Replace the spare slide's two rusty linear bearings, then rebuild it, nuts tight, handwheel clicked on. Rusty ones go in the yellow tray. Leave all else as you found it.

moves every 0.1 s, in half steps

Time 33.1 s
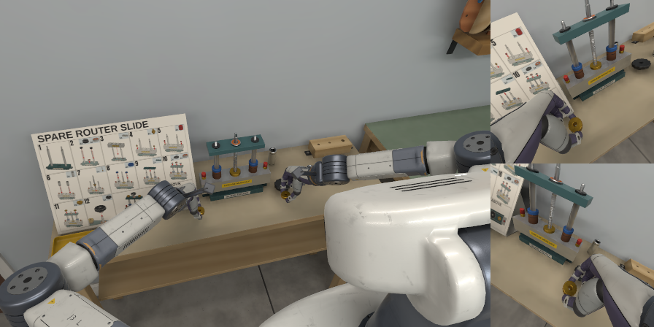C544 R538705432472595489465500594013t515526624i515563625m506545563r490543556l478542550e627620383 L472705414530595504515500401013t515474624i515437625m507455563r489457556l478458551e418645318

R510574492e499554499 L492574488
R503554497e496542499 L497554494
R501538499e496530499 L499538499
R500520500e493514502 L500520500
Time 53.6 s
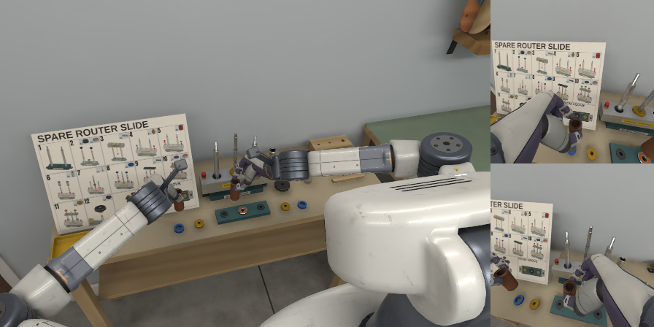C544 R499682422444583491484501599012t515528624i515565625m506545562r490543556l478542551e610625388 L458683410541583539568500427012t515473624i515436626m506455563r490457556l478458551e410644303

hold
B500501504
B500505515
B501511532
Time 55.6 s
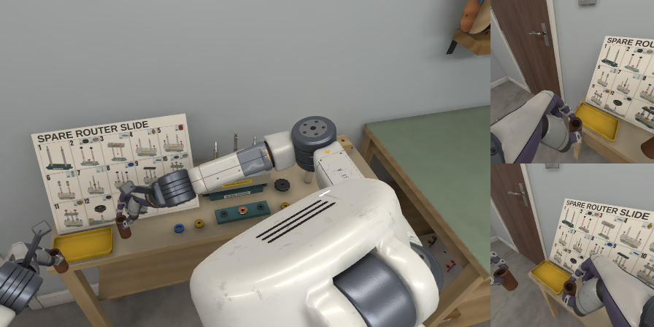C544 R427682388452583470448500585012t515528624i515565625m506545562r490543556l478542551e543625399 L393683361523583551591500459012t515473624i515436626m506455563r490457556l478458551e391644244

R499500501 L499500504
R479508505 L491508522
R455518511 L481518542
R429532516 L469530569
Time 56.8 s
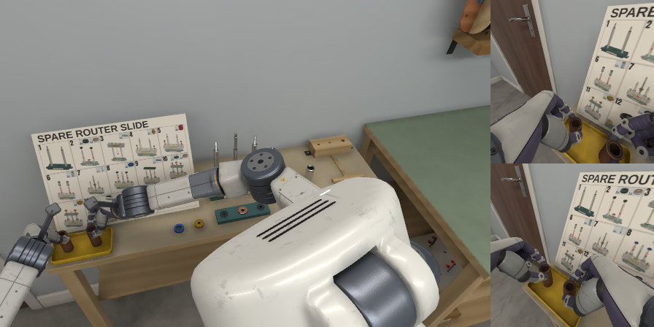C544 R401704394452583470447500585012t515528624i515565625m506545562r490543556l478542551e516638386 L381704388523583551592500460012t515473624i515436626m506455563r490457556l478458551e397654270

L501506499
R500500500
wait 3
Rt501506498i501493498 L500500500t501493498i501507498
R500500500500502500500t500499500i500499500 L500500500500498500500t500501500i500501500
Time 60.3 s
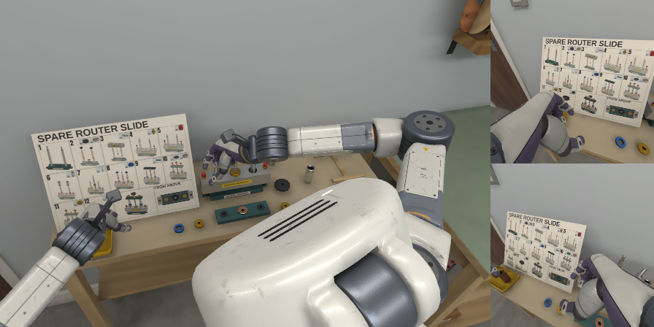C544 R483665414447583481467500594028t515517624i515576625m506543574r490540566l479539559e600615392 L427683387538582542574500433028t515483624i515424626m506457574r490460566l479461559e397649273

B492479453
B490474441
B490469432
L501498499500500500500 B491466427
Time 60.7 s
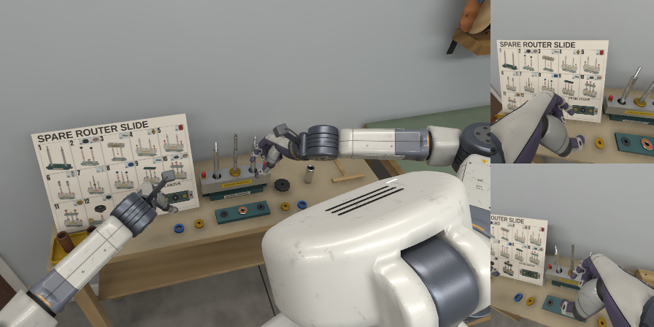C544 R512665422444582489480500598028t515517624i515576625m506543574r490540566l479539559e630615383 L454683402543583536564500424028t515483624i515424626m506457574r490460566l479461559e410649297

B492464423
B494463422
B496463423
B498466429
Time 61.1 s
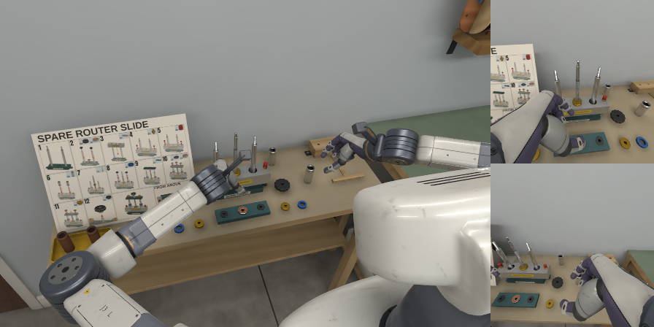C544 R562665428443582501502500600028t515517624i515576625m506543574r490540566l479539559e667615364 L500683422550583526546500411028t515483624i515424626m506457574r490460566l479461559e434649329

B500470435
B502475445
B502480457
B502486470
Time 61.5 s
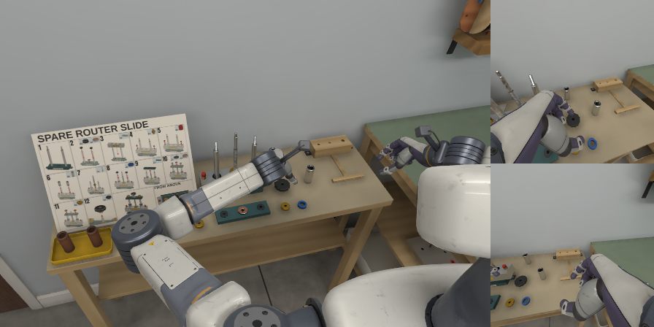C544 R604665426444582512521500598028t515517624i515576625m506543574r490540566l479539559e691615347 L542683432554583516528500404028t515483624i515424626m506457574r490460566l479461559e455649351

B501493484
hold
hold
hold
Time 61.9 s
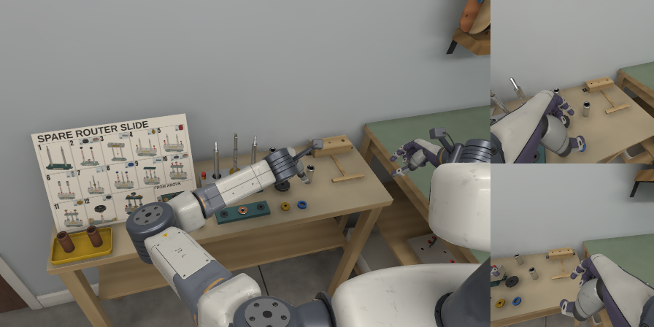C544 R609665426445582514524500597028t515517624i515576625m506543574r490540566l479539559e695615344 L547682433554583514525500403028t515483624i515424626m506457574r490460566l479461559e459649355

hold
hold
hold
hold
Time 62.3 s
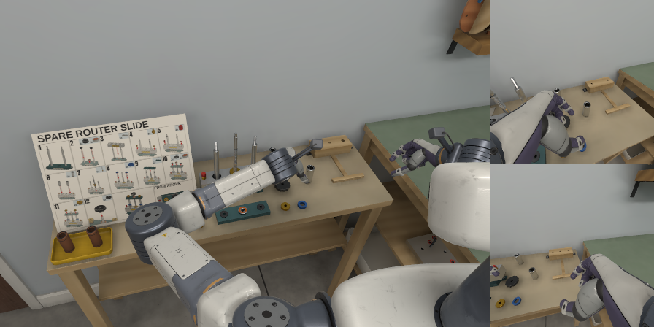C544 R609665426445582514524500597028t515517624i515576625m506543574r490540566l479539559e694615344 L548682433555583514525500403028t515483624i515424626m506457574r490460566l479461559e459649355

hold
hold
hold
L505508518
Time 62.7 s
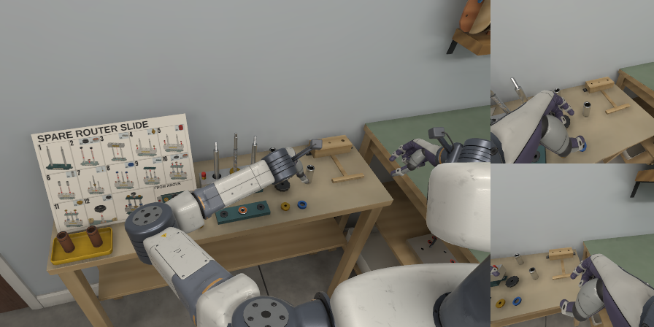C544 R609665426445582514524500597028t515517624i515576625m506543574r490540566l479539559e695615344 L547682433555583514525500403028t515483624i515424626m506457574r490460566l479461559e459649355

L510518536
L515530557
L519536571
L523538578
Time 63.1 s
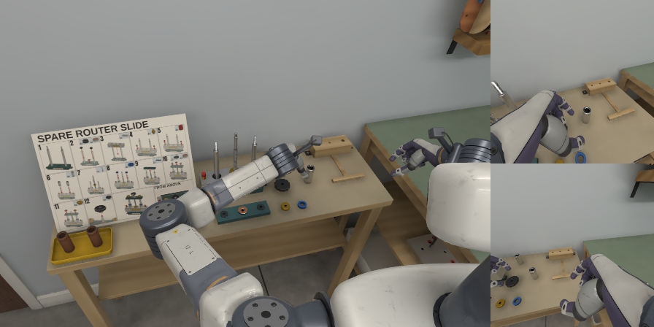C544 R609665426445582514524500597028t515517624i515576625m506543574r490540566l479539559e695615344 L550688444555583514525500403028t515483624i515424626m506456574r490460566l479461559e466651359

L522538577e561502534
L517532564
L512522549
L507512525
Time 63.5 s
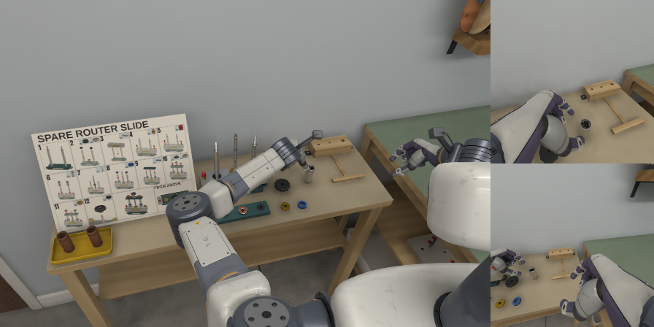C544 R609665426445582514524500597028t515517624i515576625m506543574r490540566l479539559e695615344 L554694457555583514525500403028t515483624i515424626m506456574r490460566l479461559e477651365

L502504510
hold
hold
L511512502
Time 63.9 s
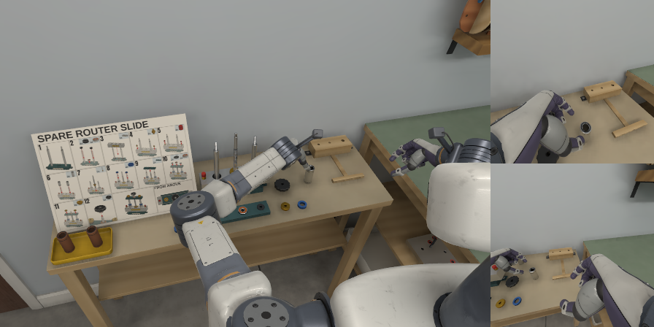C544 R609665426445582514524500597028t515517624i515576625m506543574r490540566l479539559e695615344 L554695459555583514525500403028t515483624i515424626m506456574r490460566l479461559e479651366

L523526505
L531534507
L530534508
L520532505
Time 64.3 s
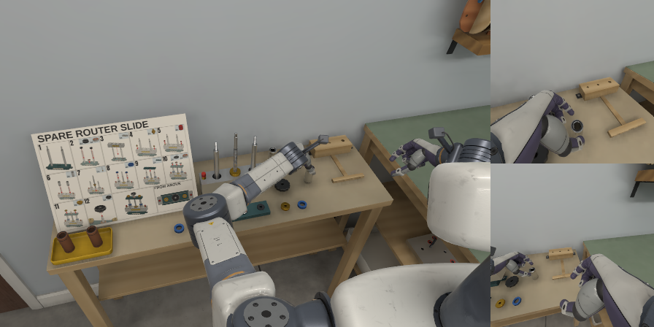C544 R609665426445582514524500597028t515517624i515576625m506543574r490540566l479539559e695615344 L561702460555583514525500403028t515483624i515424626m506456574r490460566l479461559e485654367

L509530502
L500518500
hold
hold
hold
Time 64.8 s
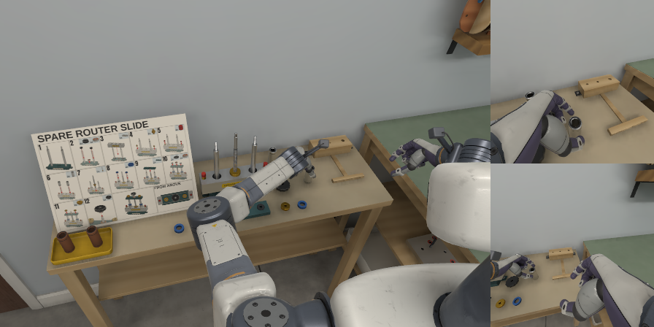C544 R609665426445582514524500597028t515517624i515576625m506543574r490540566l479539559e695615344 L561705460555583514525500403028t515483624i515424626m506456574r490460566l479461559e487656366

Lt500488500i500513500
hold
Lt500488500i500513500
Lt500496500i500503499
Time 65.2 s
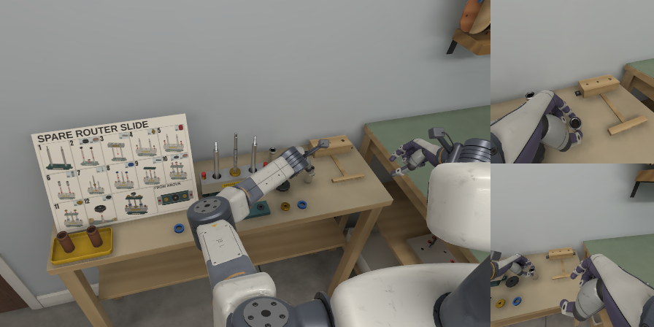C544 R609665426445582514524500597028t515517624i515576625m506543574r490540566l479539559e695615344 L561705460555583514525500403013t515473625i515434627m506456574r490460566l479461559e487656366

Lt500497499i501507498m500500499
Lt501492497i502512496m500500497r500500498l500500498
Lt501486496i502516495r500500497
Lm500500497l501500497
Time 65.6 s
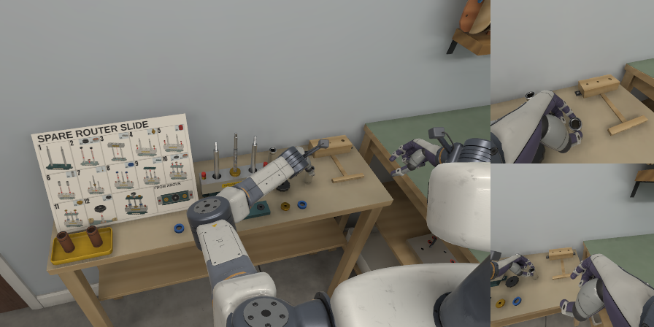C544 R609665426445582514524500597028t515517624i515576625m506543574r490540566l479539559e695615344 L561705460555583514525500403012t515474624i515436625m506456572r490460563l479461558e487656366

R497510506500506500500 L500486500t501485496m500500497r500500497
R495528517500514500500 L500464500m500500497r500500497l501499498
R490548529500524500500 L499438501m500500497l500500498e483468509
R489564539500532500500 L499420499m500500497r500500497l500500498e479458511
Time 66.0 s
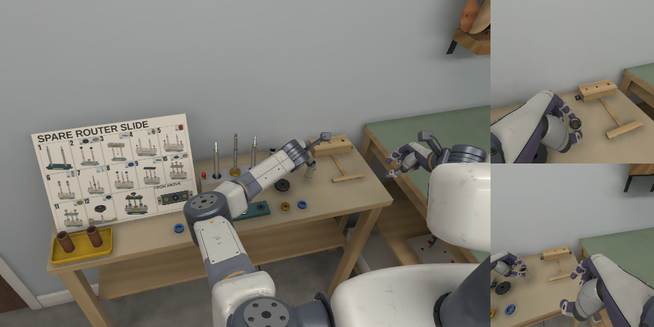C544 R608672430447582520535500594028t515517624i515576625m506543574r490540566l479539559e692617348 L561696460555582515526500403012t515473624i515436625m507456568r490460560l479460555e485653367

R489566539500532500500 L485412489
R490558534500530500500 L465416473500498500500m500500497r500499497l500499498
R493538523501522499500 L443434456500496500500
L427450444500496500500m500500497l500499498
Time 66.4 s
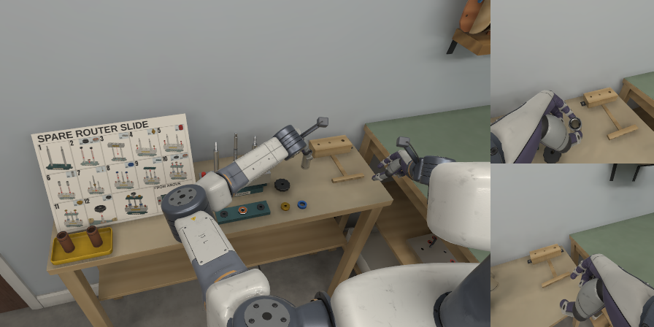C544 R606682437452582529552500586028t515517624i515576625m506543574r490540566l479539559e685624357 L552681454554583516528501404012t515473624i515436625m507456565r490459557l478460553e475647366

R499504501 L419464437500496500500e410484453
L416470435499496499500m500499498r500499499l500499499e408480446
L416472435499496499500
L415472436
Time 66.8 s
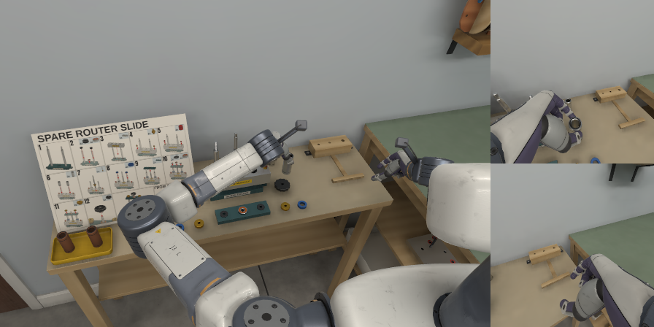C544 R606683437452582530552500585028t515517624i515576625m506543574r490540566l479539559e684624357 L535674441554582518531501405013t515473624i515436625m507455563r490458557l478459551e456643355

R500498500 L415472433499496501500r499499499
L413470435499496501500
L416472435499496499500
L419472437499496499500e438470419
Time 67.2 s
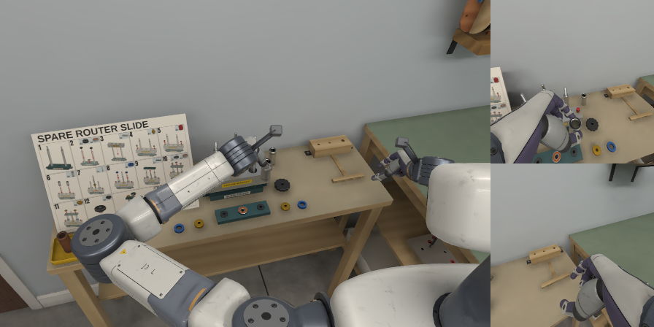C544 R606682437452582530552500585028t515517624i515576625m506543574r490540566l479539559e684624357 L520669429553582519534501406013t515473624i515436625m507455563r490458556l478458551e441639340

L430476447e450470427
L446478459500498500500e465470444
L466488475e478486461
L485496489e492492485
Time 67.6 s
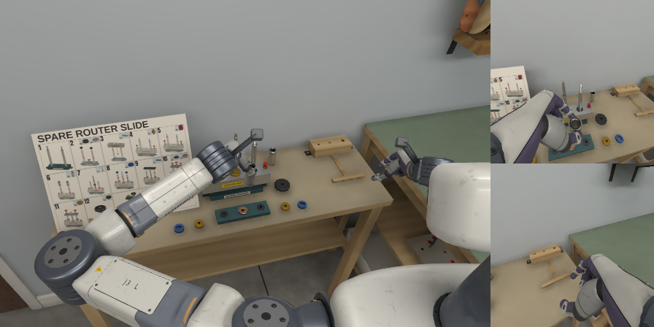C544 R606682437452582530552500585028t515517624i515576625m506543574r490540566l479539559e684624357 L508665420553582520535501406013t515473624i515436625m507455563r490458556l478458551e433634327

hold
hold
L500498500
B500504505
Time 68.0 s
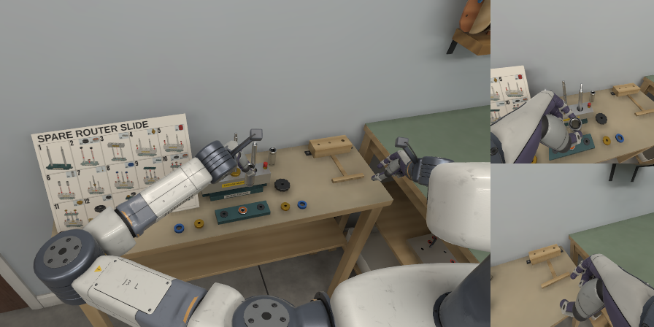C544 R606683437452583530552500585028t515517624i515576625m506543574r490540566l479539559e684624357 L508665420553582520535500406013t515473624i515436625m507455563r490458556l478458551e433634327

B497514519
B494528538
B493539552
B494543556
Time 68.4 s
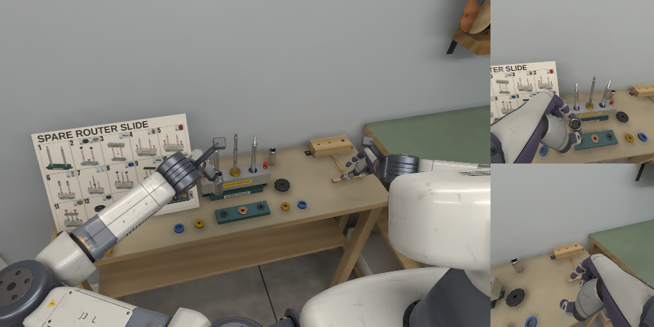C544 R583683437449582525544500590028t515517624i515576625m506543574r490540566l479539559e667624365 L486665411550583525544500410013t515473624i515436625m507455563r490458556l478458551e420634312

B496538551
B498527536
B500512516
hold
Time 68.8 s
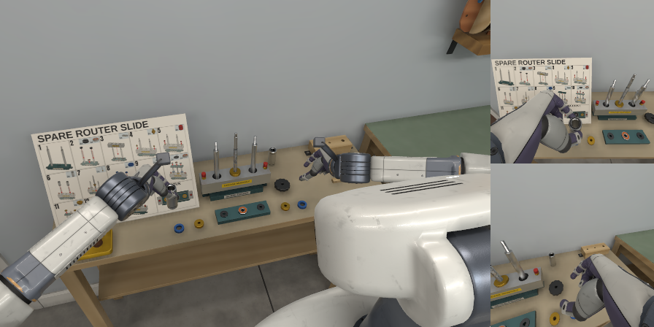C544 R551682436447583519534499594028t515517624i515576625m506543574r490540566l479539559e644624374 L458665399548582531553500415013t515473624i515436625m507455563r490458556l478458551e404634293

hold
hold
hold
hold
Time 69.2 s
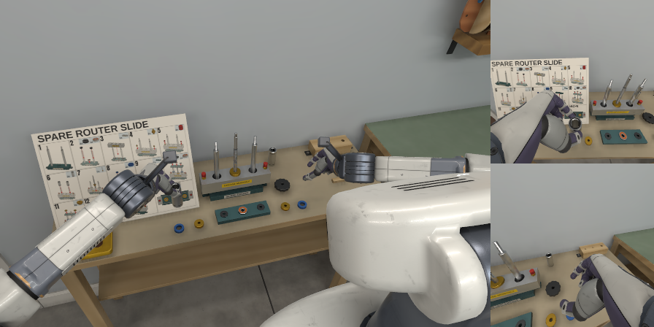C544 R553682436447583520534500594028t515517624i515576625m506543574r490540566l479539559e645624374 L460665400548582530553500415013t515473624i515436625m507455563r490458556l478458551e405634294

hold
hold
hold
hold
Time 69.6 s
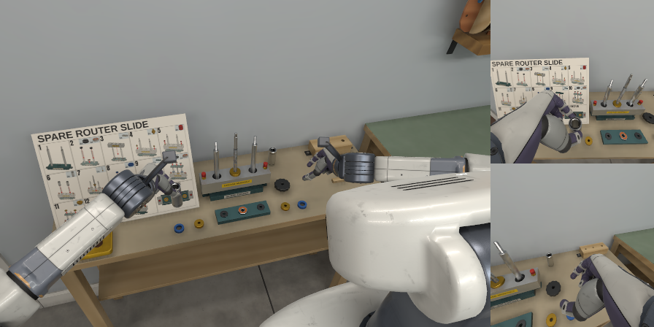C544 R553683436447583519534500594028t515517624i515576625m506543574r490540566l479539559e645624374 L460665400548583530553500415013t515473624i515436625m507455563r490458556l478458551e405634294

hold
R494504516
R489510536
R480516558
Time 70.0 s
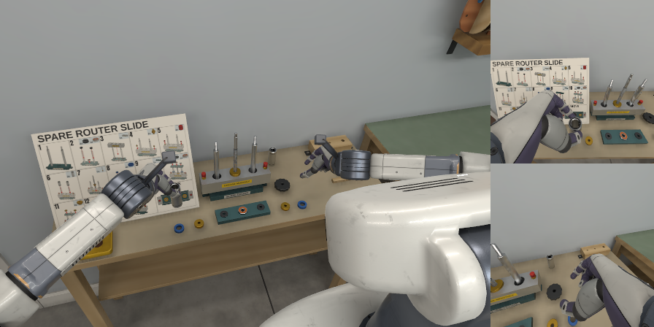C544 R551684441447583519534500594028t515517624i515576625m506543574r490540566l479539559e643624375 L460665400548583530553500415013t515473624i515436625m507455563r490458556l478458551e405634294

R474520573
R471522582
R470524586
R469524588e428510532
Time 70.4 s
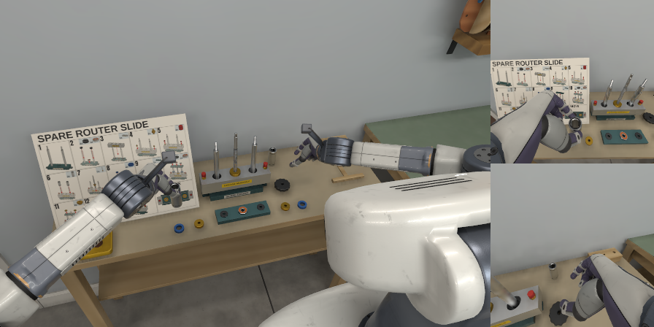C544 R545689458447583519534500594028t515517624i515576625m506543574r490540566l479539559e632627381 L460665400548583530553500415013t515473624i515436625m507455563r490458556l478458551e405634294

R469524588e421510531
R471522585
R474524579500500500500
R479520565
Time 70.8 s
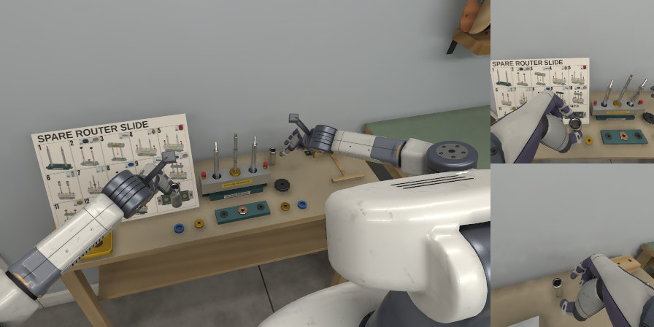C544 R539694475447583518533501594028t515517624i515576625m506543574r490540566l479539559e615630387 L460665400548583530553500415013t515473624i515436625m507455563r490458556l478458551e405633294

R484512547
R493504526
hold
R500500500
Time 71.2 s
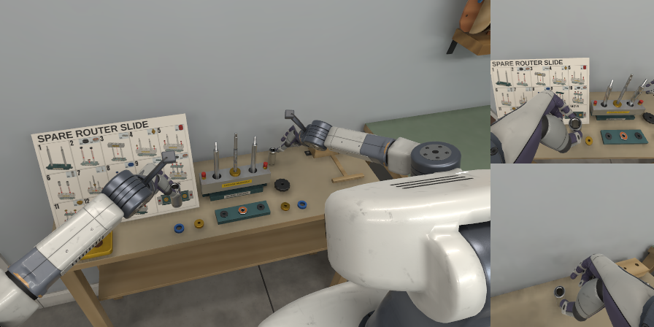C544 R538695480447583519533500594028t515517624i515576625m506543574r490540566l479539559e608631388 L460665400548582530553500415013t515473624i515436625m507455563r490458556l478458551e405633294

hold
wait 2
R500500500
hold
R500502500
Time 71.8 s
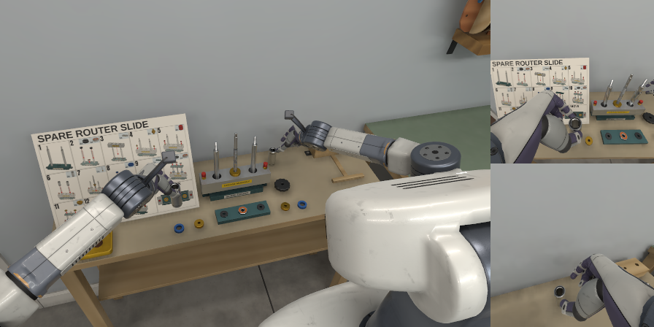C544 R538695480447583519534500594028t515517624i515576625m506543574r490540566l479539559e608632388 L460665400548582530553500415013t515473624i515436625m507455563r490458556l478458551e405633294

hold
hold
hold
R492510503
R480522507
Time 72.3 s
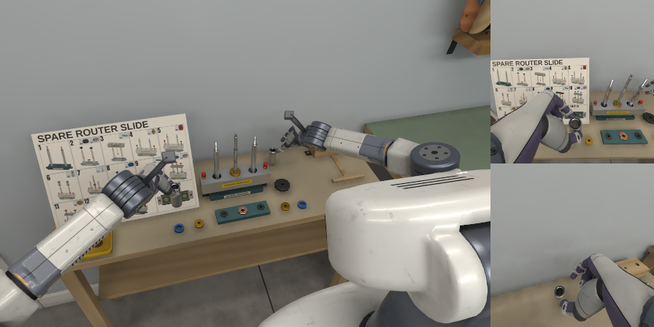C544 R537696480447583519534500594028t515517624i515576625m506543574r490540566l479539559e607632388 L460665400548582530553500415013t515473624i515436625m507455563r490458556l478458551e405633294

R471534508
R471536508
R482532505
R493524502
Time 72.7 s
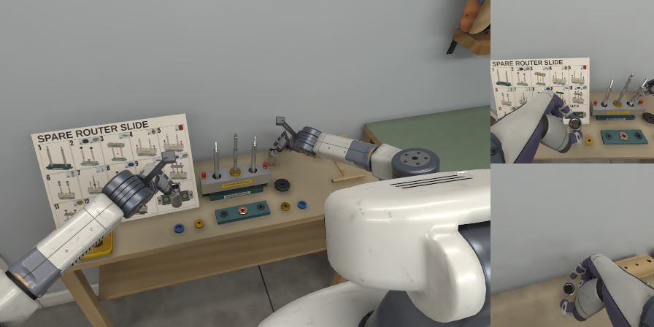C544 R532703481447583519533500594028t515517624i515576625m506543574r490540566l479539559e599637388 L459665400548582530553500415013t515473624i515436625m507455563r490458556l478458551e405633294

R500516500
hold
hold
hold
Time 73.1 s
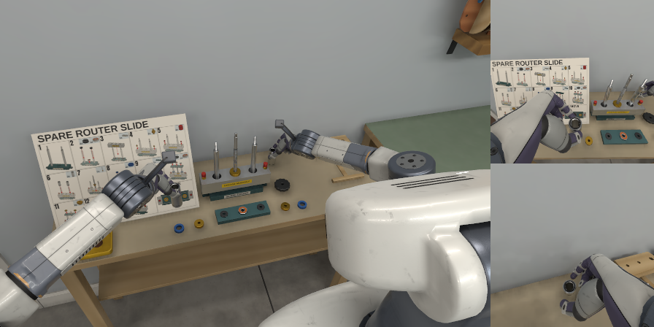C544 R532705481447583519534500594028t515517624i515576625m506543574r490540566l479539559e598638388 L460665400548582530553500415013t515473624i515436625m507455563r490458556l478458551e405633294

Rt500511501i500488500
hold
Rt500511500i501487500
Rt500505500
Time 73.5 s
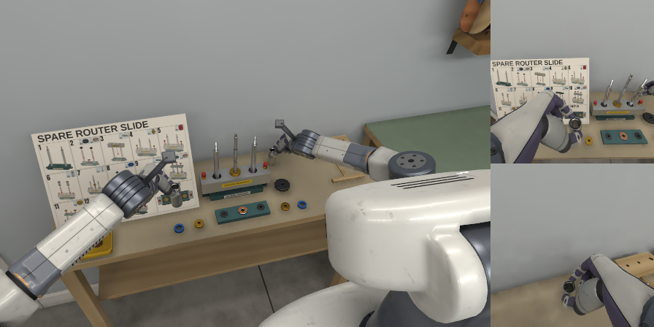C544 R532705482447583519534500594013t515526625i515566626m506543574r490540566l479539559e598638388 L460665400548582530553500415013t515473624i515436625m507455563r490458556l478458551e405633294

Rt500502499i500496499
R500500500t501508498i501492497m500500499r500500499l500500499
Rt501514496i502487495m500500497r500500497l501500497
Rt501516496i502486496 Lt502485496i502513497r500499500
